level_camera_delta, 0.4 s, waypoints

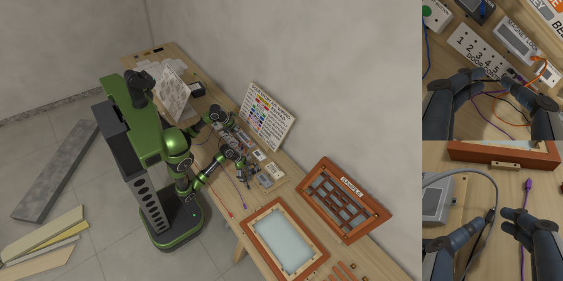R 225 1295 704, 33 70 -63, -79 -17 -59, 22, tips 0 -20 145, 12 19 147, -12 19 147. L 135 1180 1003, 21 95 23, 92 -11 -38, 22, tips 0 20 146, 12 -19 147, -12 -19 147. Base. Camera 1360, 0 79 62, 100 0 0

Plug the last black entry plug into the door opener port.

R520536512507490485501i500500500m500500500 L500500500500500500501i500500500m500500500 B500500500
